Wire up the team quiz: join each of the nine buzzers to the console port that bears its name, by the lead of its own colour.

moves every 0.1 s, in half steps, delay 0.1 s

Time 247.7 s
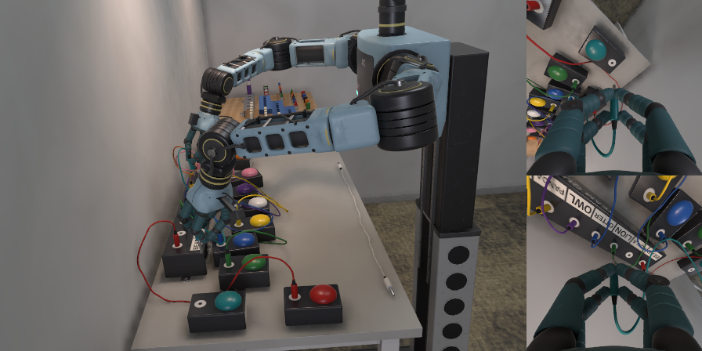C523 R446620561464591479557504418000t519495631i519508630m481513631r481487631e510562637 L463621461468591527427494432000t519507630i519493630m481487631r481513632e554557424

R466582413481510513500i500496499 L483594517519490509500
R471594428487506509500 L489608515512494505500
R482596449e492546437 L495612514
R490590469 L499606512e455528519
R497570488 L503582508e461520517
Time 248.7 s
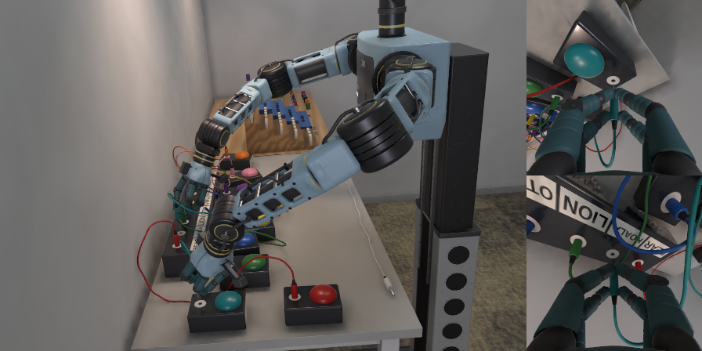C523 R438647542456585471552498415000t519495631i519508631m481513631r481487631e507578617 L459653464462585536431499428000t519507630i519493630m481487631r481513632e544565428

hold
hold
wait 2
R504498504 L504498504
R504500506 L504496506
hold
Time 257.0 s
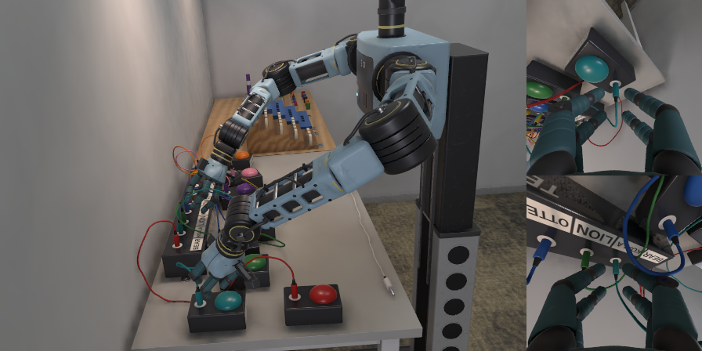C523 R447645550447578467552499415021t519481631i519519631m481520631r481481631e510580631 L467649460459584537431498428025t519521631i519480631m481481631r481519631e552565425

R569458569527486484500 L557452494475512488500t500499500
R565468569531484482500 L554464502469514484500i500501500
R565476571535482480500 L552472506467514484500t500499500
R565480571536482478500 L554476508465514484500
R567484573538482479500 L555480512465514484500
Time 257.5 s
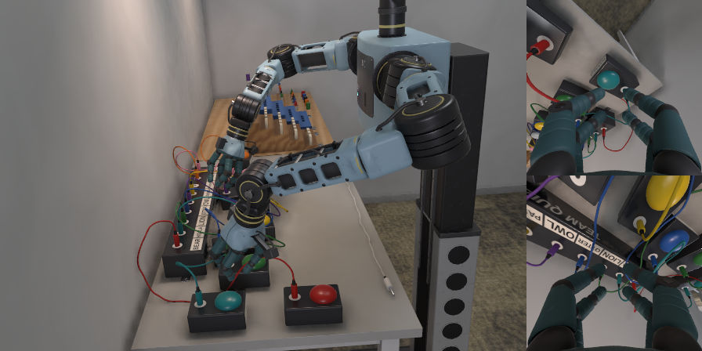C523 R463637565460589480561510422022t519481631i519519631m481520631r481481631e514569644 L479640458470593522424491436023t519520631i519480631m481481631r481519631e564563422

R569488575538482479500 L557484514465514484500
R571492579538482479500 L559488518465514484500
R572494583538480479500 L561490520465514484500
R576496588538482479500e522476528 L565494523465514484500e488498503
R578500590538482479500e524478530 L566496525465514484500e476496502
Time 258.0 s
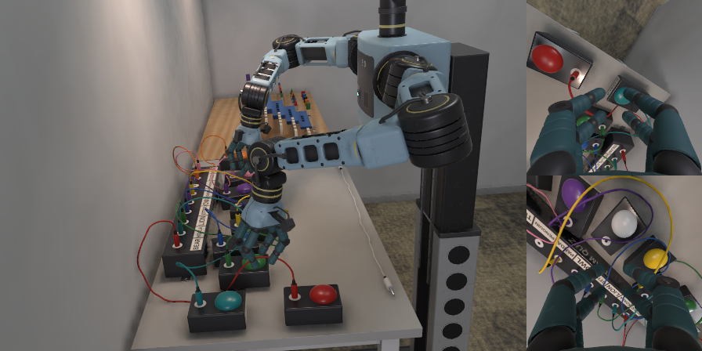C523 R479635583476597502574520436022t519481631i519519631m481519631r481481631e519563650 L493637461483598498416484448023t519519631i519481631m481481631r481519631e565563422

R582502592538482479500 L570498527465514484500e466494504
R582504594536482478500 L570500529465514482500e455492507
R582506594535482480500 L570504531465514478500e441492514
R582508592535484480500 L568506531468512474500e426488523
R578510590533484482500 L566508531468508472500
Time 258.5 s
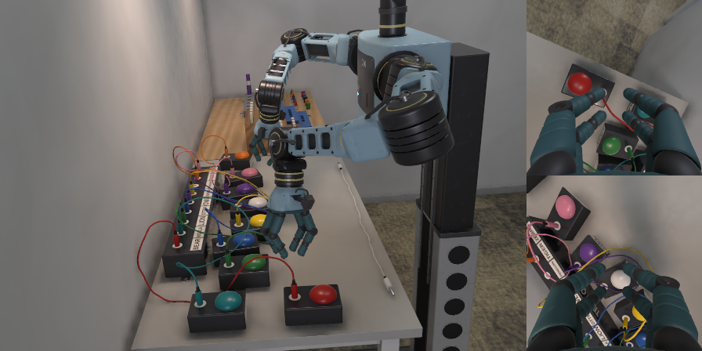C523 R497635604488596526585523453022t519481631i519519631m481519631r481481631e526560658 L508637466494596473409484461023t519519631i519481631m481481631r481519631e558562423

R576512586531486480500 L564508531466506470500
R574514583532488478500 L562510530466506474500
R572514581534492474500 L562512532466508476500
R571516579534494470500 L562514530467510482500
R571516577534494468500 L562516530469510486500
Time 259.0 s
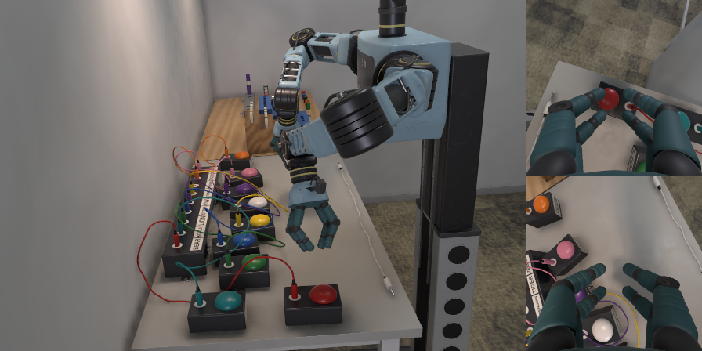C523 R514638623500588548593518467022t519481631i519519631m481519631r481481631e534561665 L523639472510585448405493470023t519519631i519481631m481481631r481519631e537561432

R573520579534494470500 L564518531471512490500e418530576
R574524583536494472500 L568522531472514492500
R578528588536494474500e516518507 L570526531476516494500
R582530588536490478500e525524512 L572530533482516497500e443552592
R582534588533486484500e545536521 L572532531486518499500e451550597
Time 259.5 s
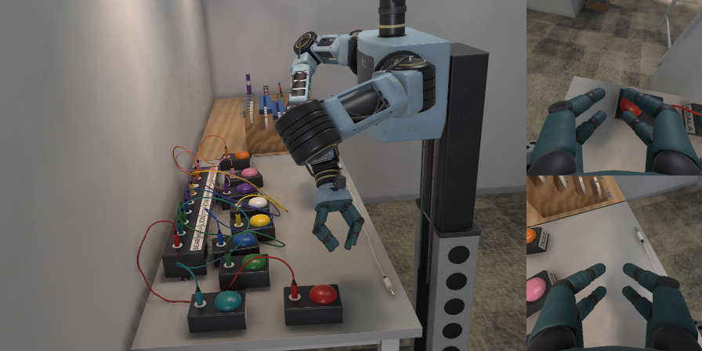C523 R531643642515570569597505475022t519481631i519519631m481519631r481481631e538565667 L537643479508570429402493482023t519519631i519481631m481481631r481519631e519569449

R584538588529482488500e568544527 L572536529490518497500e463554596
R586542588523478494500e590536532 L572538529488514493500e475558602
R586544588516476499500e606520532 L570542531485510491500e485564605
R582548588508474501500e608502528 L566548531481508491500e499570606
R578550586504476498500e595490519 L562552528481508491500e509566605
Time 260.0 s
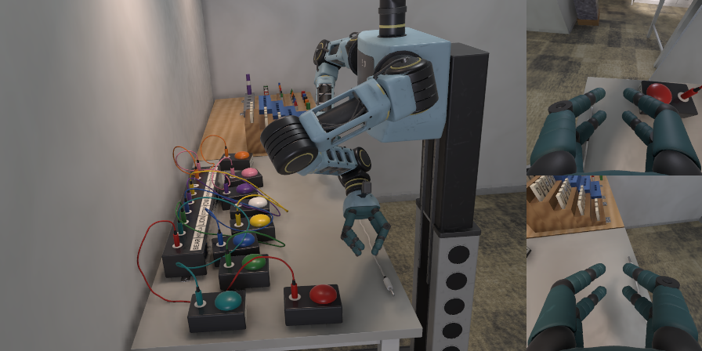C523 R549653663507556583599502490022t519481631i519519631m481519631r481481631e555572673 L553652486501561421400496495023t519519631i519481631m481481631r481519631e511583473

R569552577504482496500e559494510 L556554524484506493500e518562587
R560550564506490496500e526504502 L549552519490504495500e524556564
R543540543 L535542513
R528528526502498498500 L524530508500500498500
L512516503
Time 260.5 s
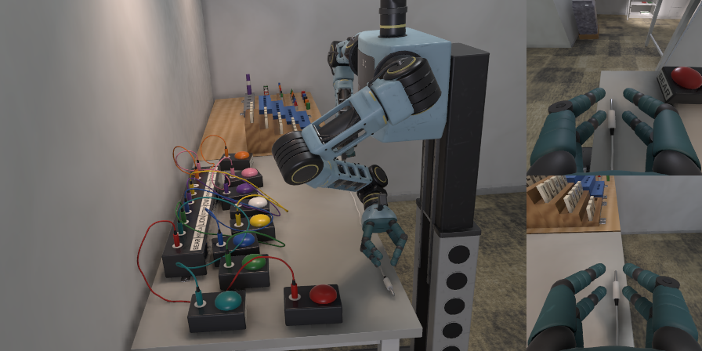C523 R562664678500553585600500500022t519481631i519519631m481519631r481481631e567573675 L564663491500552415400500499023t519519631i519481631m481481631r481519631e515597491

hold
L502502498
hold
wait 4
R500500494 L500502494
hold
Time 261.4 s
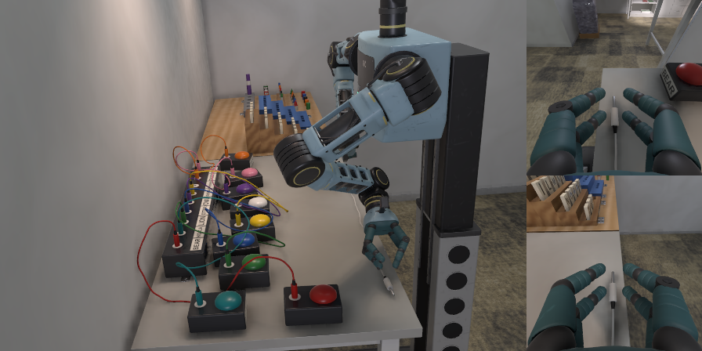C523 R563665679500553585600500501022t519481631i519519631m481519631r481481631e567573675 L565664491501553415400500499023t519519631i519481631m481481631r481519631e516598492

hold
hold
R500526500 L500528498500496500500
R496550500500498500500e477540488 L498552498500492500500
R496552500e481544487 L498554498
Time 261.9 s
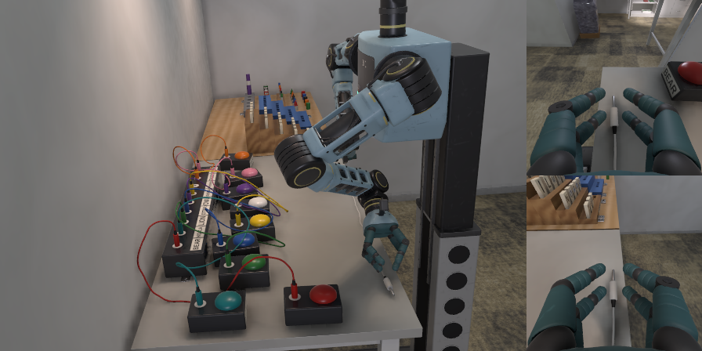C523 R563668679500553585600500501022t519481631i519519631m481519631r481481631e565574675 L564667491502553415400500497023t519519631i519481631m481481631r481519631e516599492

R500538498 L498538498
R502522496 L502524498
R502512498 L502514498
hold
hold
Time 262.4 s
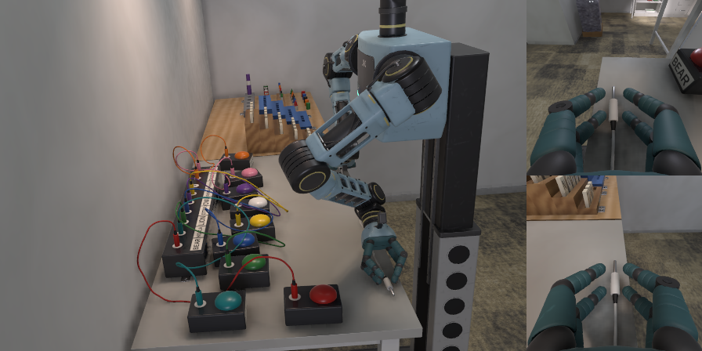C523 R562675679499553585600500501022t519481631i519519631m481519631r481481631e562581673 L564675491504553415400500495023t519519631i519481631m481481631r481519631e519602492

hold
Rt500505500i500495500m500495500r500505500 Lt500496500i500504500m500506499r500496500
Lm500506499
Rt500505500m500494500r500505500 Lt500496500i500504500m500505500r500496500
Rt500505500i500495500m500494500r500506500 Lt500496500i500504500m500504500r500496500
Rt500505500i500495500m500494499r500507499 Lt500496500i500504500m500504500r500496500
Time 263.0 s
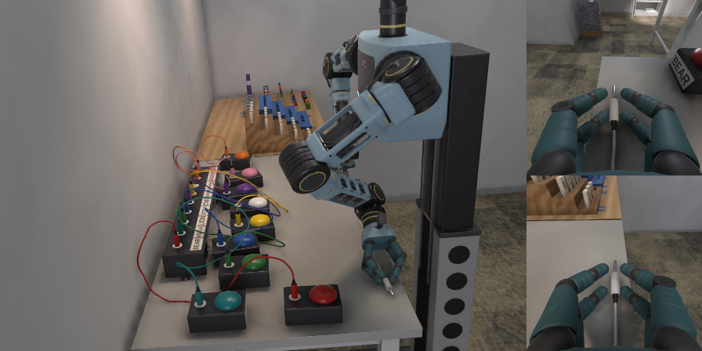C523 R562675679499553585600500502013t519486631i519515631m481516631r481482632e562581673 L564675491504553415400500495016t519516631i519484631m481486631r481516631e519602492

Rt500505500i500495500m500494500r500507499 Lt500496500i500504500m500505500r500496500
Rt500505500i500495500m500494500r500507499 Lt500496500i500504500m500500499r500501500
Rt500505500i500495500m500500499r500502499 Lt500496500i500504500m500499500
Rt500504500i500495500m500500499 Lt500496500i500504500
Rt500501499i500499499m500496498r500506498 Lt500496500i500504500
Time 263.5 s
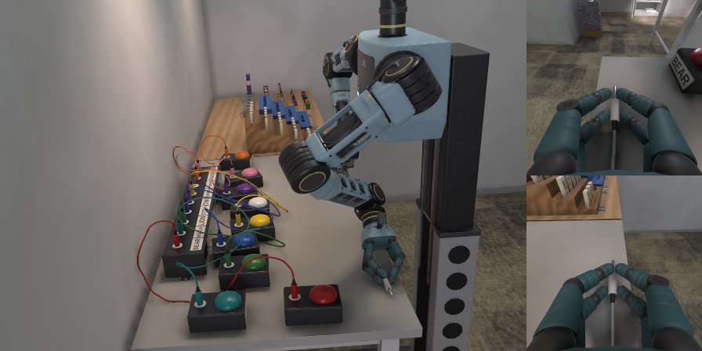C523 R562675679499553585600500501000t519493631i519508631m481511632r481484632e562581673 L564675491504553415400500495004t519509631i519490631m481487631r481515631e519602492

Rt500504498i500494497m500490497r500511497 Lt500496500i500504500
Rt500503498i500496497m500492497r500509497 Lt500500499i500501500m500501500r500499500
Ri500496498m500493498 Lt500498498i500505497m500506497r500494498
Rt500502499 Lt500494497i500510495m500511496r500489496
Lm500511496
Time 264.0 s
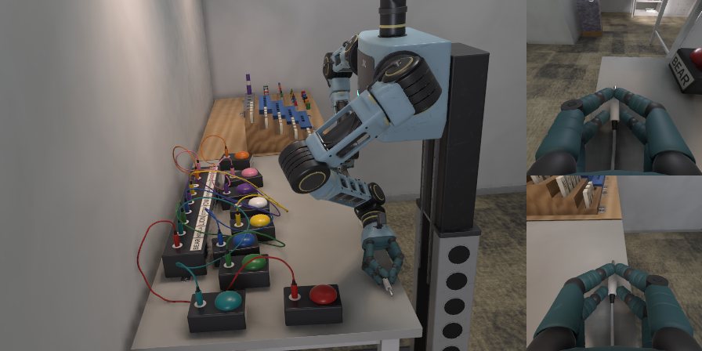C523 R562675679499553585600500501000t519495631i519508630m481510631r481484632e562581673 L564675491504553415400500495000t519507630i519493631m481487631r481515631e519602492

Lt500497500i500503499m500505499r500495499
hold
Li500504499
R504498498 L502496500
R496476496 L494476502i500504498
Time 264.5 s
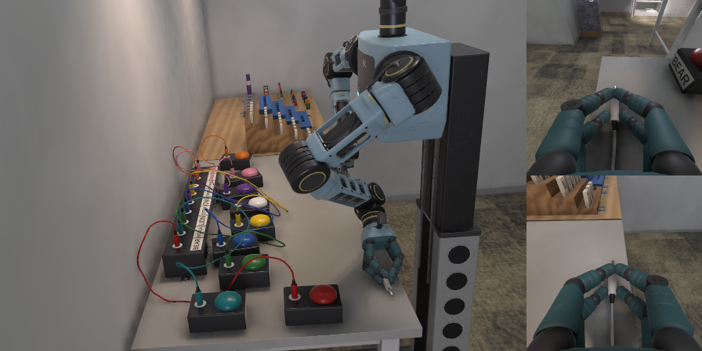C523 R562675679499553585600500501000t519495631i519508630m481510631r481484632e562581673 L564675491504553415400500495000t519506631i519493631m481488631r481514631e519602492

R483450491500500500500 L483450507t500498499
R465420482 L467424516
R450404474 L452408525502500500500e463434491
R436398469498506502500 L437400534506498502500e456406503
R426400467498512504500 L431402539510494505500e458394503
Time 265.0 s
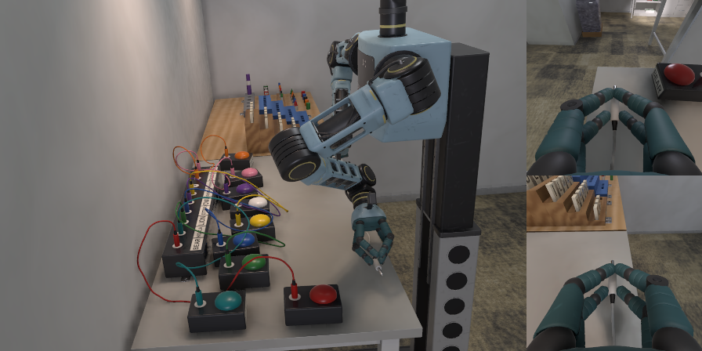C523 R555660675499554584600500501000t519495631i519508630m481510631r481484632e566573675 L557660495504554416400500495000t519506631i519493631m481488631r481514631e513594490

R416406464496520502500 L425408545514492507500e463380507
R410414464494526498500 L420416551517492509500e472384496
R404420461484524501500 L416422554521492512500e482382495
R402424461475518506500e488492499 L414428558523492512500e493396489
R402430463471512516500e492484499 L414434560523490512500e499416484
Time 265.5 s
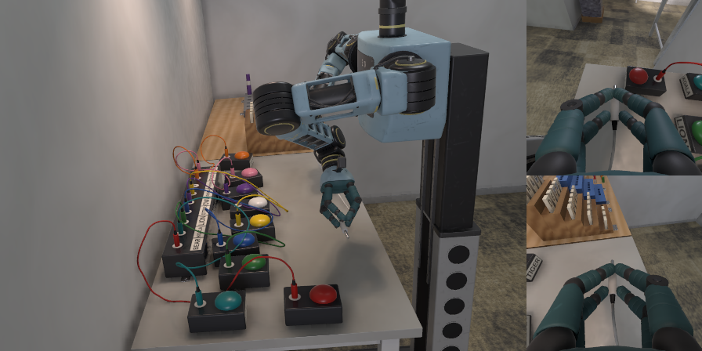C523 R535641668513560579599500484000t519495631i519508630m481510632r481484632e567568676 L539641506505566425401495488000t519506631i519493631m481488631r481514631e506568490

R404438465468506524500 L418440560525490512500t500499499i500503498e503440480
R404446465470502530500 L418446560527490512500e505452482
R402450465472502532500 L417452562527490514500
R396454465470508528500i500497498 L417454566529488516500
R390456464468514524500t500501499 L417458568533486516500t500498499
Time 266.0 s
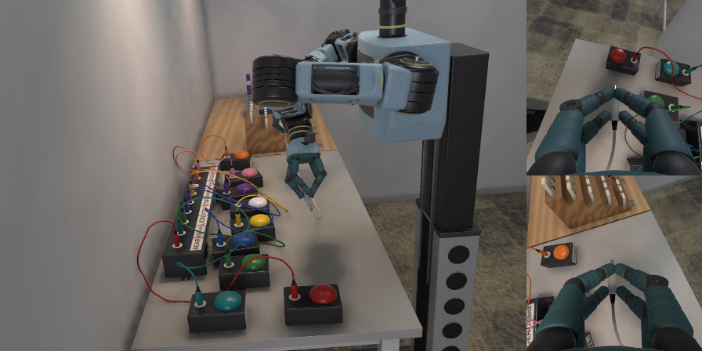C523 R512628659503579561596514478000t519495631i519508630m481510632r481484632e565565676 L519628521504580440403489478000t519506630i519493630m481488631r481514631e506554486

R386460464466518522500i500497499 L419462570535486516500
R384464466466518522500 L421466571537486517500
R388470468466520522500 L427472573537486519500
R392474468466520522500 L431476571537486519500
R398480471464520522500t500503500i500496499 L437482570537486519500e500496506
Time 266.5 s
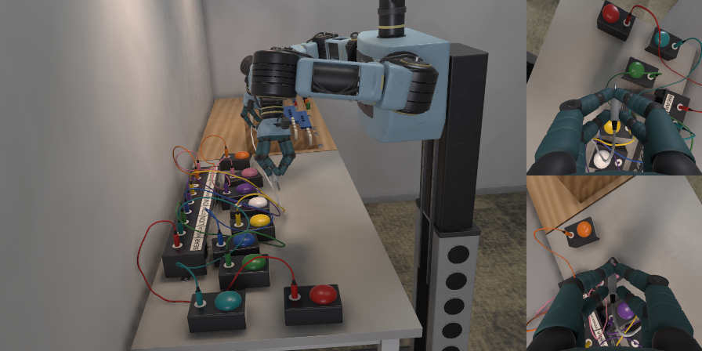C523 R485621652496592539589521459000t519494630i519507630m481510632r481484632e552566673 L501621539499593464408485464000t519506630i519493630m481488631r481514631e507550484

R400484471464518522500 L441488568537486519500e498508504
R404488471466518522500t500503499 L445492568537486519500i500504499e496520506
R408494469466520522500 L449498567537486519500e496524506
R412498470466520522500 L453504567539486519500e498518504
R416502470464520522500t500501499i500497498e463506479 L457510565539486517500
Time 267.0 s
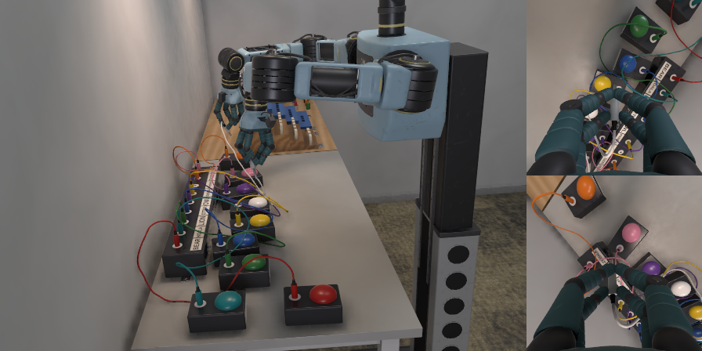C523 R462618645485598513578520440000t519495631i519508631m481510632r481485632e541566669 L487618556489599490415485450000t519506630i519493630m481488631r481514631e506552486

R424508469464520522500 L461514565539484517500
R430512467466520522500 L465520564537484519500
R440520464466520522500t500502499 L471530564537486519500
R449526460466520522500i500497499r500508498 L475538564537486519500
R457538457464520522500i500496499 L480552563539486519500
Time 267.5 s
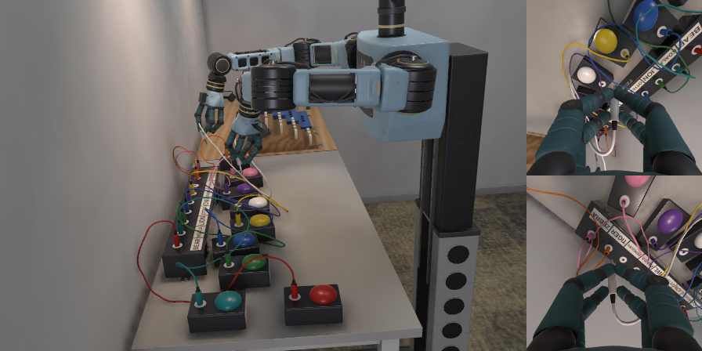C523 R444620637470595490564512425000t519494630i519507630m481510632r481485632e535568665 L478623571476596516423491437000t519506630i519493630m481488631r481514631e506557488

R465550453467520520500 L482564561537486517500
R475568454471518518500 L488586557533488514500
R483586457477514514500 L494602552527490512500
R492594467485508509500 L499606536
R500592478i500497498 L502598522e512556533
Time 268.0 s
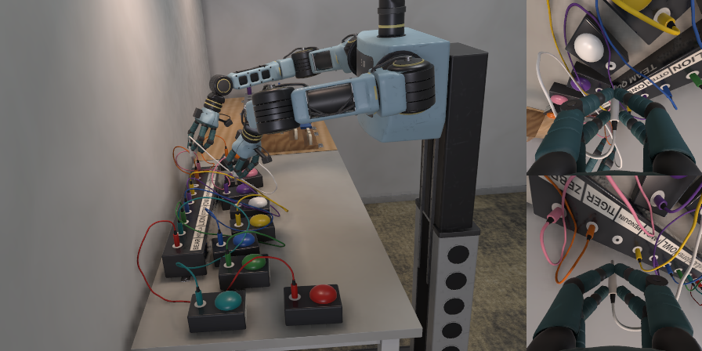C523 R436634627455586474553502415000t519494630i519507631m481510632r481485632e534575663 L473640585463586535431500428000t519506630i519493630m481488631r481514631e506570492

R505572486 L505574510
R506548494 L506550502
R506524496i500497499 L506526498
R504512498 L504512498
hold
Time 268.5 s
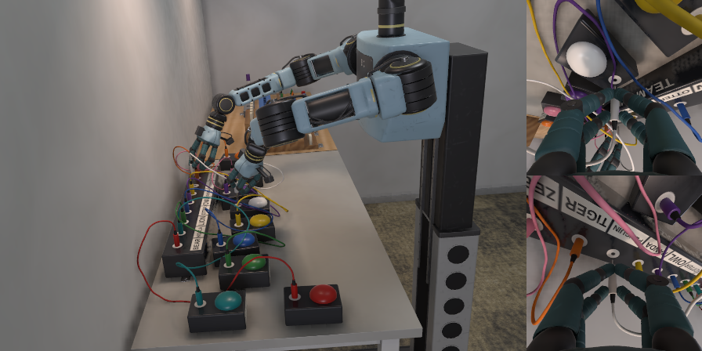C523 R436646625454585473552501415000t519494630i519507630m481510632r481485632e533581661 L473653588462585536431500428000t519506630i519493630m481488631r481514631e508578497

Ri500496499
hold
hold
hold
hold
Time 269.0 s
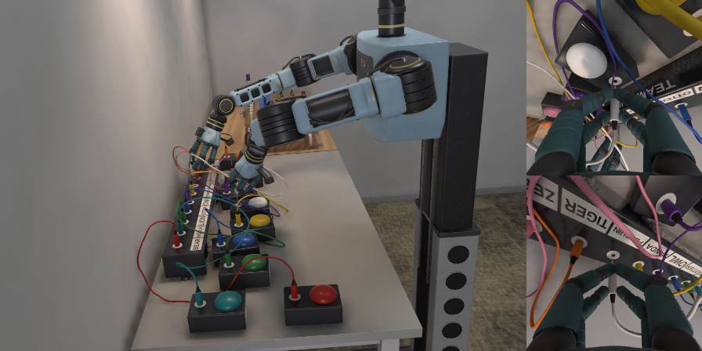C523 R436647625454585473552501415000t519494630i519507631m481510632r481485632e533581660 L474654588462585536431500428000t519506630i519493630m481488631r481514631e508579497

R504496496 L504498496
Ri500497498
hold
hold
Ri500497499 L500500496504500500500
L496504494506500500500
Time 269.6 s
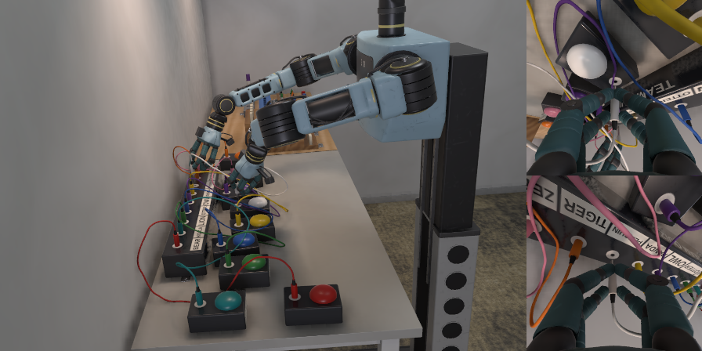C523 R436647624454585473552501415000t519494630i519507630m481510632r481485632e533581661 L474654588462585536431500428000t519506630i519493630m481488631r481514631e508579497

L496512494
Ri500496499 L500516496
L504512498
L508506501
L514502505
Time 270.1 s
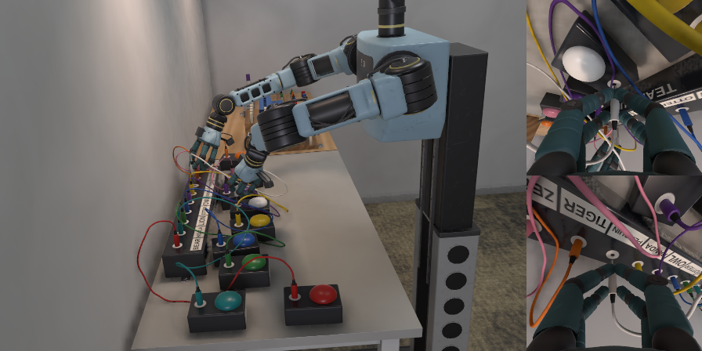C523 R436647624454585473552501415000t519494630i519507630m481510632r481485632e533581661 L473656587462584539431502428000t519506630i519493630m481488631r481514631e508581496

L519500511
L523498514
Ri500497498 L525498516
L517496509
L506494502
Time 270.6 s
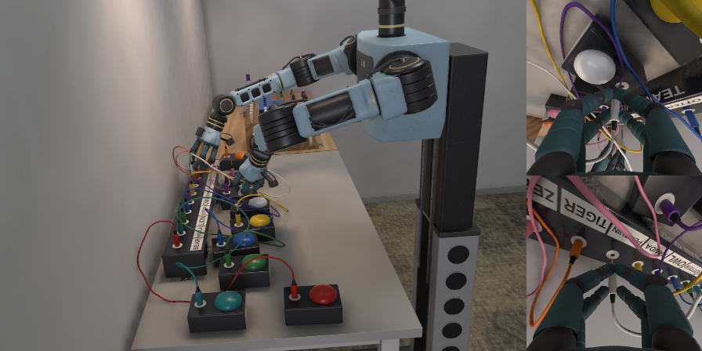C523 R436647624454585473552501415000t519494630i519507630m481510632r481485632e533581661 L477657590462584539431502428000t519506630i519493630m481488631r481514631e509582498

Ri500497499 L493490489
L483486483i500503498
L481486481
L485488485t500499499i500503499
L491492489
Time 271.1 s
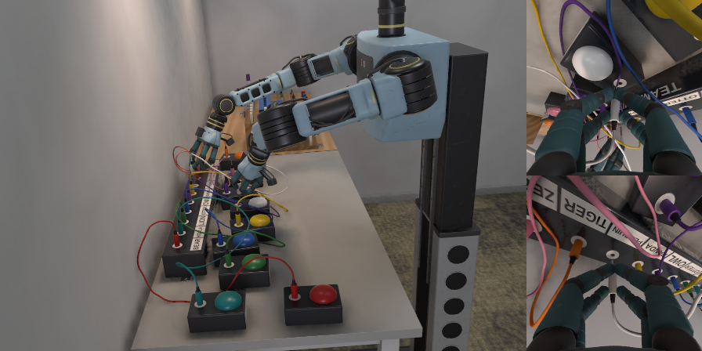C523 R436647624454585473552501415000t519494630i519508630m481510632r481485632e533581660 L475655588462584539431502428000t519506630i519493630m481488631r481514631e508580497

hold
hold
Lt500498500
hold
hold
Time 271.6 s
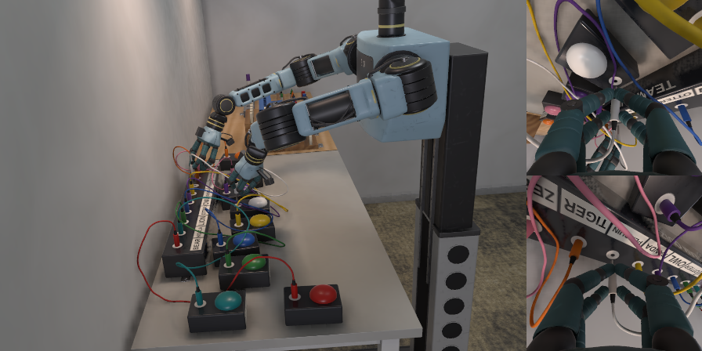C523 R436647625454585473552501415000t519494630i519507630m481510632r481485632e533581661 L473654587462584539431502428000t519507630i519493630m481488631r481514631e508580496

Lt500498499
hold
R504502498498500500500 L502502498500500498500
R502508500496500500500 L502506498498500494500
R502510500496500502500 L502508498499500492500
R502510500496500502500 L500508498499500492500
R502512498 L500508498
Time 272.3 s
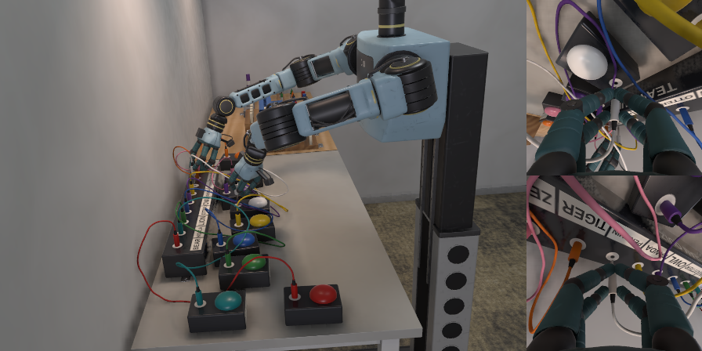C523 R436648625454584471552499415000t519494630i519507630m481510632r481485632e533582660 L474655587465586538431504428000t519506630i519493630m481488631r481514631e508580496

R502512498 L502510498
R502512496 L504512498
R502510496 L504512496
R504510496 L502512498
R504510498 L502510498r500496498
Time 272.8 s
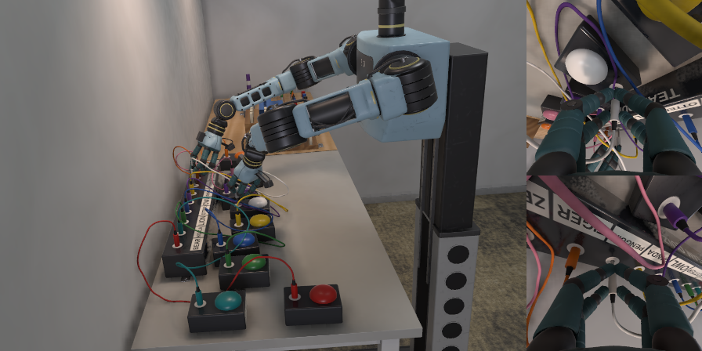C523 R436651625454584470552498415000t519494630i519507630m481510632r481485632e533583660 L473658587467586538431505428000t519506630i519493630m481488631r481514631e509581497

Rt500498500i500500499m500497498r500505498 Lt500502500i500499500m500502499r500498499
Rt500492500i500506500m500503499r500501498 Lt500508501i500493501m500498500r500501500
R502498498t500489501i500510501m500507499r500498499 Lt500510501i500490501m500495500r500503500
Rm500506500 Lt500509500m500495500r500503500
Rm500505500
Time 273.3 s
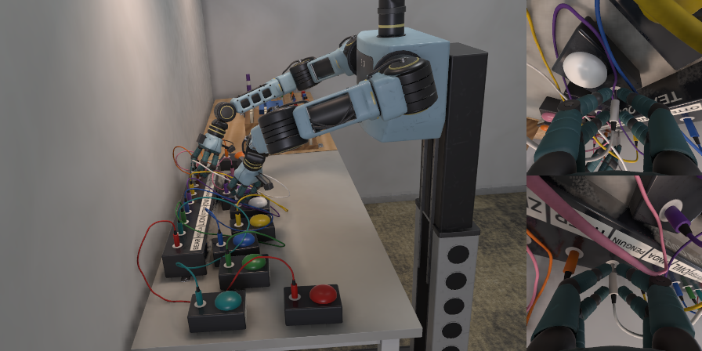C523 R436653625454584470552498415008t519487631i519512630m481514631r481485631e533584659 L473659588467586538431505428009t519513631i519488631m481486631r481515631e509582498

Rt500498500m500502500 Lt500502500
hold
R502496498
R500494498 L500494498
R498490498 L500490500
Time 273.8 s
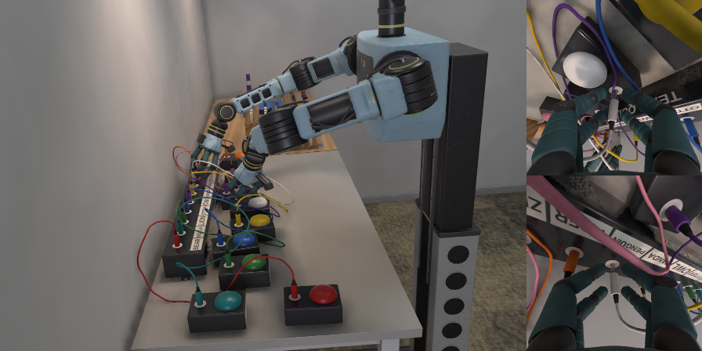C523 R436653625454584470552498415018t519482631i519517631m481518631r481483631e533584659 L473659588466586538431505428019t519518631i519483632m481482631r481517631e509582498

R498490496 L498486500e498488504
R498488496 L500484500
R496488496 L500484500
R496488498 L500486500
R498490498 L498488500
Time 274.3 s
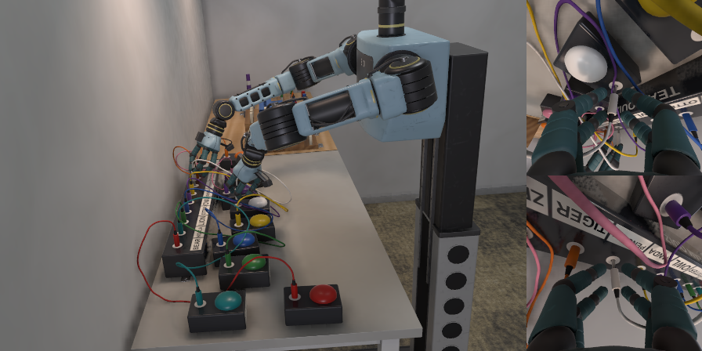C523 R435651625454584470552498415019t519482631i519517631m481518631r481483631e532584659 L473657588466586538431505428019t519518631i519483632m481482631r481517631e509580498

R500492498
hold
hold
hold
R506498494 L508498501
R511498491t500502500i500499500m500499500r500501500 L512498501t500496500i500503500m500504500r500497500
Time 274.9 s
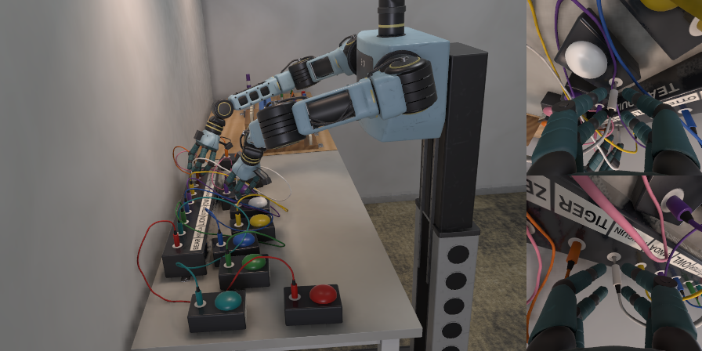C523 R434650625454584470552498415019t519482631i519517631m481518631r481483631e532583659 L472655588467586538431505428019t519518631i519483632m481482631r481517631e508580498

Rt500504499i500494498m500494498r500505498 Lt500497499i500506498m500506498r500495498
Rt500503500i500497500m500497500r500503500 Lt500497500i500503500m500503500r500497500
Rt500503499i500495499m500496499r500504499 Lt500497499i500506498m500504499r500495499
Rt500501501i500500501m500500501r500500501 Lt500501500i500499500m500499500r500501500
Rt500502499i500496499m500497499r500503499 Lt500500501m500499500r500501500
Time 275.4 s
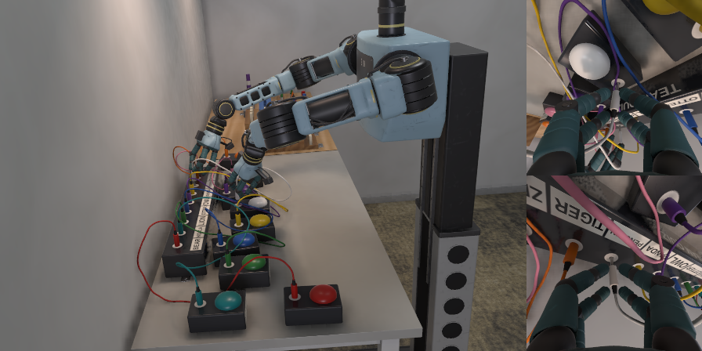C523 R435650624454584471552499415010t519486631i519513630m481513630r481487630e533583659 L473655589466586538431505428009t519513630i519488630m481487630r481513630e508580498

Rt500503501i500497501m500497501r500503501 Lt500497501i500503501m500503501r500497501
Rt500505500i500496500 L502500498i500504501r500497501
Ri500496501m500497501r500503501 Lt500494500r500496501
Rt500505500i500495500m500495500r500504500 Lt500494500i500505500m500505500r500495500
Rt500505500i500495500m500497500r500503500 Lt500494500i500506500m500505500r500495500
Rt500505500i500495500m500500499r500500499 Lt500494500i500506500m500501500r500500499
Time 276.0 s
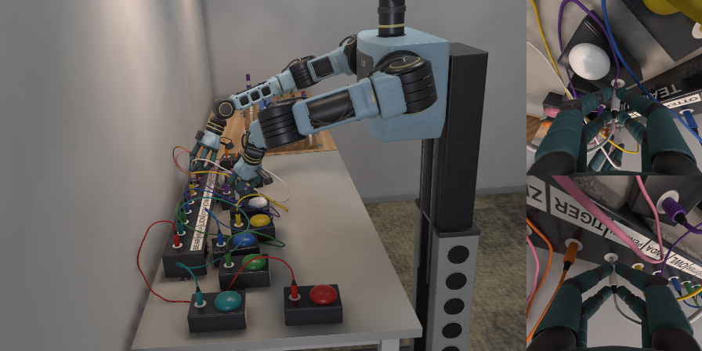C523 R435650624454584470552498415000t519492631i519508631m481510632r481490631e533583659 L473655589466586538431505428001t519508631i519491631m481490631r481510632e508580498

R502500498t500506500i500494500 Lt500494499i500506499r500500499
R502502500t500505499i500495499m500498499r500502499 L502502496t500497498i500504498m500505498r500495498
R502504502t500505497i500492496m500492498r500508498 L500504494t500494496i500510495m500510496r500489496
R502510502t500508496i500486493m500487496r500513496 L501510492t500492496i500513494m500513495r500486495
R502516504m500487495 L499514492i500513494
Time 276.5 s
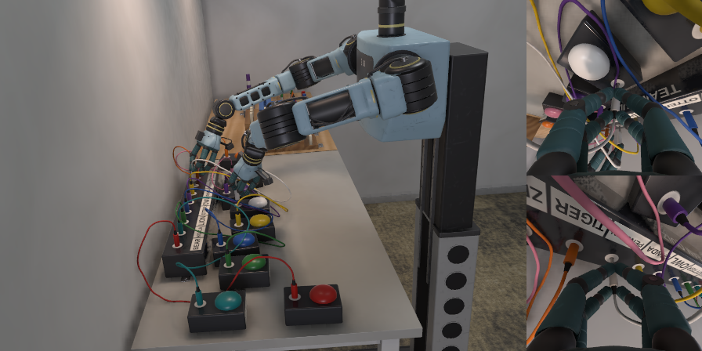C523 R435650624454584470552498415000t519495632i519507633m481510631r481490631e532583659 L473656588466586538431505428000t519505631i519493632m481491632r481509631e508580498

R502522504t500508496r500512495 L498520494
R500526502m500488495 L498524496
R500526500 L500524498
R502528500 L500522496
R502532500e493506491 L498520498
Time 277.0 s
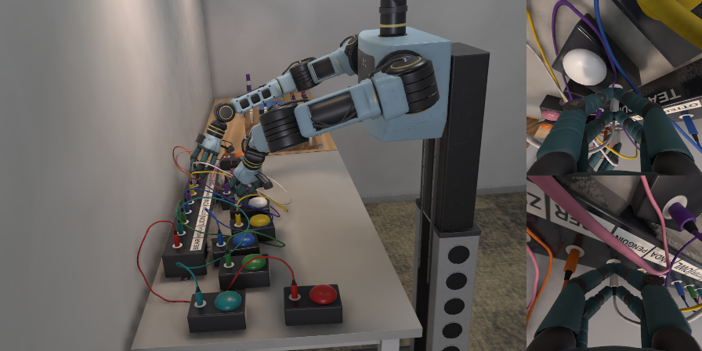C523 R435653625453583470552499415000t519495631i519506632m481509631r481491631e532585658 L473658587466586538431505428000t519505631i519494632m481492632r481508631e509582498

R500532502 Lt500493497i500511495m500511495r500490496
R500526502 Lm500511496
R502520500
Lm500511496
hold
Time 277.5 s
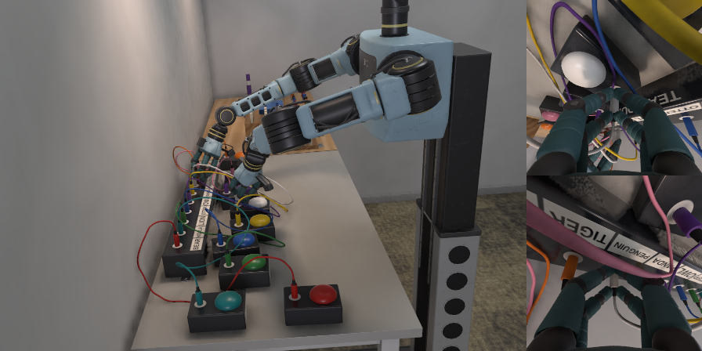C523 R435656625452583470552499415000t519495631i519506632m481509631r481491631e531586657 L473659587465585539431505428000t519505631i519494632m481491631r481508631e509583498

Lr500491497
hold
L500518500
L500522500
hold
L500518500
L498512498
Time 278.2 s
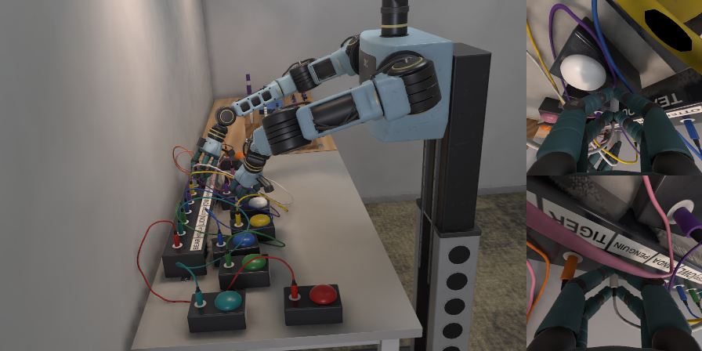C523 R435656625452583470552499415000t519495631i519506632m481509631r481491631e531586657 L473660587465586539431505428000t519505631i519494632m481492631r481508631e509583498

hold
L496510498
L496510500
L494510502
hold
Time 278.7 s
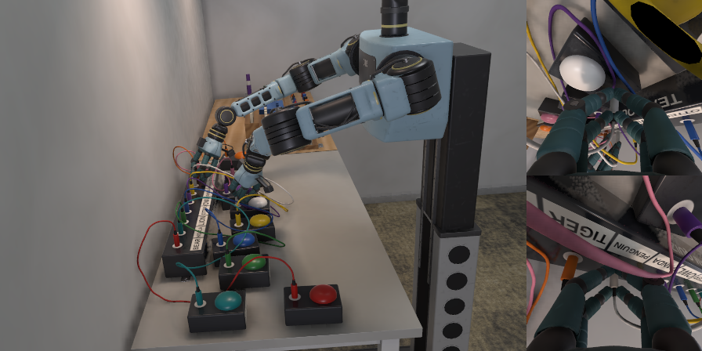C523 R435656625452583470552499415000t519495631i519506632m481509631r481491631e531586657 L473661587466586539431505428000t519505631i519494632m481491632r481508631e509583498

L498510504
hold
L498510502
L498510500
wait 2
L498500500
L500492500498498498500t500498498i500505497m500506497r500496498
